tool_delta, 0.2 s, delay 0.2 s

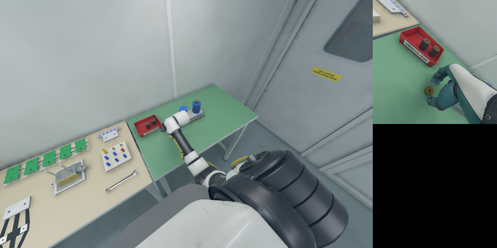R -103 660 495, 0 100 0, -62 0 79, 36, tips 15 21 124, 24 72 125, 6 73 125, -10 40 66, -21 39 60. Base. Head -34 50. Camera 701, 0 77 64, 100 0 0

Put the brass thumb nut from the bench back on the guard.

R500500521500500500485t500504500i500493500m500493500r500500501l500499500 B500500500
